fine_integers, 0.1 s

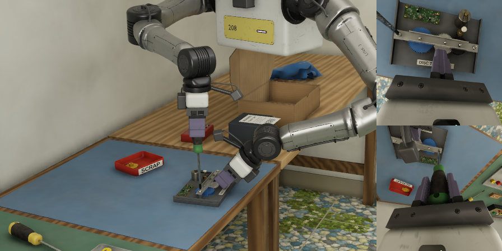R 482 196 201, 3 -3 -100, 64 77 0, 32. L 398 194 34, 34 -63 -70, -88 -47 0, 0. Base. Camera 1454 1329 707, -61 -73 -31, -76 65 -5
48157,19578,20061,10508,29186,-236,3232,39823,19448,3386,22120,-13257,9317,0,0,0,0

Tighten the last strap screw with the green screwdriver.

48097,19602,20083,2977,30852,-68,0,39569,19386,2792,22167,-13276,9197,41,-4,-4,1
